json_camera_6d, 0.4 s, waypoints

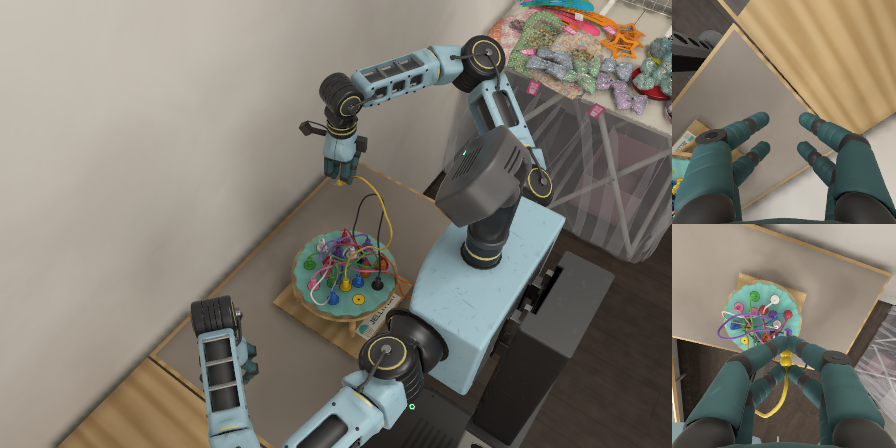R 13 -107 1334, 1 61 79, 34 -74 57, 0, tips 19 -2 131, 19 8 132, -19 11 132, -19 -5 132. L -206 292 1203, 0 61 79, -98 15 -12, 30, tips 18 23 131, 19 -23 131, -19 -23 131, -19 23 131. Base. Camera 1360, 0 -61 -79
{"right": {"position": [0.013, -0.107, 1.334], "rotation": [-0.940, -0.263, 0.219, 0.342, -0.744, 0.574], "gripper": 0.000, "thumb": [0.019, -0.002, 0.131], "index": [0.019, 0.008, 0.132], "middle": [-0.019, 0.011, 0.132], "ring": [-0.019, -0.005, 0.132]}, "left": {"position": [-0.206, 0.292, 1.203], "rotation": [0.187, 0.776, -0.603, -0.982, 0.146, -0.118], "gripper": 0.030, "thumb": [0.018, 0.023, 0.131], "index": [0.019, -0.023, 0.131], "middle": [-0.019, -0.023, 0.131], "ring": [-0.019, 0.023, 0.131]}, "base": [0.000, 0.000, 0.000]}

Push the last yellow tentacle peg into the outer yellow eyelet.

{"right": {"position": [0.001, -0.077, 1.305], "rotation": [-1.000, -0.007, -0.001, 0.004, -0.791, 0.612], "gripper": 0.000, "thumb": [0.019, 0.020, 0.118], "index": [0.019, -0.026, 0.110], "middle": [-0.019, -0.022, 0.111], "ring": [-0.019, 0.026, 0.109]}, "left": {"position": [-0.205, 0.292, 1.203], "rotation": [0.187, 0.776, -0.603, -0.982, 0.146, -0.118], "gripper": 0.030, "thumb": [0.018, 0.023, 0.131], "index": [0.019, -0.023, 0.131], "middle": [-0.019, -0.023, 0.131], "ring": [-0.019, 0.023, 0.131]}, "base": [0.000, 0.000, 0.000]}
